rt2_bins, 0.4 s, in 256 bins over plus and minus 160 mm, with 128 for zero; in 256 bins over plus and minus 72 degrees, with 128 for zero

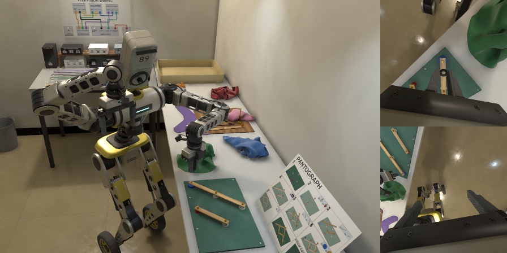R 330 -269 422, 0 0 -100, 0 -100 0, 110. L 417 47 114, 0 0 -100, 0 100 0, 19. Base. Camera 1177 -783 999, -59 62 -51, 70 71 5

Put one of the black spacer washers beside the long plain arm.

0 128 128 128 128 128 128 0 128 127 110 128 128 128 223 128 128 128
